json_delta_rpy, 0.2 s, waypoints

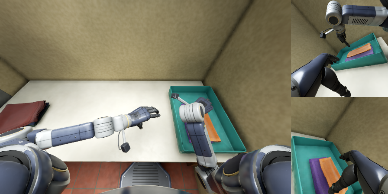R 398 -285 215, 18 -22 -96, 60 -75 28, 96, tips 15 -12 123, 21 102 125, 4 106 125, -13 107 122, -28 104 102. L 332 -21 201, 23 -40 -89, -44 77 -46, 96, tips 15 13 123, 21 -105 124, 4 -106 125, -13 -107 121, -27 -101 104. Base. Head 0 52. Camera 108 0 694, 62 0 -79, 0 -100 0

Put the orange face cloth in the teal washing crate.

{"right": {"position": {"x": 8.7, "y": 25.2, "z": 5.8}, "rotation": {"roll": -1.1, "pitch": -1.4, "yaw": 4.0}, "thumb": {"thumb_x": 0.1, "thumb_y": 0.0, "thumb_z": 0.2}, "index": {"index_x": 0.1, "index_y": 4.2, "index_z": -1.7}, "middle": {"middle_x": 0.1, "middle_y": -0.4, "middle_z": -0.4}, "ring": {"ring_x": 0.1, "ring_y": -0.5, "ring_z": -0.1}, "little": {"little_x": -0.1, "little_y": 0.1, "little_z": 0.0}}, "left": {"position": {"x": 2.3, "y": 28.6, "z": 3.5}, "rotation": {"roll": 0.5, "pitch": 0.5, "yaw": 3.5}, "thumb": {"thumb_x": 0.0, "thumb_y": 0.2, "thumb_z": 0.6}, "index": {"index_x": -0.1, "index_y": -0.4, "index_z": 0.1}, "middle": {"middle_x": 0.1, "middle_y": -0.2, "middle_z": 0.0}, "ring": {"ring_x": 0.1, "ring_y": -0.4, "ring_z": -0.1}, "little": {"little_x": -0.7, "little_y": -3.1, "little_z": -2.0}}, "base": {"forward": 0.0, "left": -0.1, "turn_left": 0.0}}
